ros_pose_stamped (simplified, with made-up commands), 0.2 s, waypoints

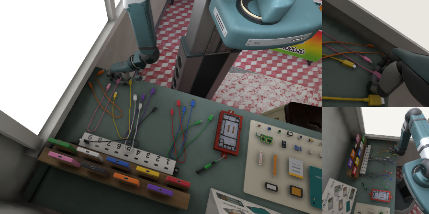R -25 -448 796, 16 -19 -97, -48 -87 9, 5, tips 18 32 105, 18 59 108, 6 44 68. Base. Camera 511 -413 1599, -43 15 -89, 20 98 7
pose: {position: {x: -0.0249, y: -0.4480, z: 0.7961}, orientation: {x: 0.962, y: -0.244, z: 0.099, w: 0.071}}
gripper: {position: 0.0046}
thumb: {thumb_x: 0.0183, thumb_y: 0.0322, thumb_z: 0.1052}
index: {index_x: 0.0181, index_y: 0.0595, index_z: 0.1082}
middle: {middle_x: 0.0064, middle_y: 0.0441, middle_z: 0.0681}
base: {forward: 0.0000, left: 0.0000, turn_left: 0.000}

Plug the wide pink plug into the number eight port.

pose: {position: {x: -0.0323, y: -0.4438, z: 0.7939}, orientation: {x: 0.968, y: -0.227, z: 0.079, w: 0.069}}
gripper: {position: 0.0035}
thumb: {thumb_x: 0.0181, thumb_y: 0.0324, thumb_z: 0.1060}
index: {index_x: 0.0191, index_y: 0.0570, index_z: 0.1076}
middle: {middle_x: 0.0063, middle_y: 0.0441, middle_z: 0.0688}
base: {forward: -0.0002, left: 0.0000, turn_left: 0.000}
